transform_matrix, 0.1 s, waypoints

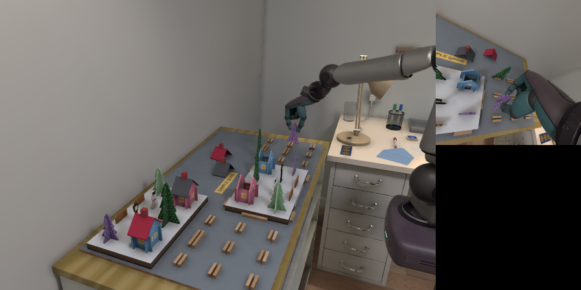R 497 -179 184, 1 -1 -100, 91 -41 2, 11, tips 15 27 124, 16 60 125, 7 45 63, -10 42 56, -22 41 51. Base. Camera 282 1044 631, 36 -85 -39, -92 -39 0
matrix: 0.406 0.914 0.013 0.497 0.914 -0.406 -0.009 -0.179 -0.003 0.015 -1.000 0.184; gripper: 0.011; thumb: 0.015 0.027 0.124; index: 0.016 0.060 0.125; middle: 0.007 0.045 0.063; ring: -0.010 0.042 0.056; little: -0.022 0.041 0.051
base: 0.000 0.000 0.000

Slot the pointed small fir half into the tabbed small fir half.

matrix: 0.199 0.980 0.021 0.481 0.980 -0.199 -0.002 -0.143 0.002 0.021 -1.000 0.182; gripper: 0.000; thumb: 0.016 0.039 0.121; index: 0.017 0.049 0.122; middle: 0.007 0.044 0.064; ring: -0.010 0.043 0.056; little: -0.021 0.040 0.053
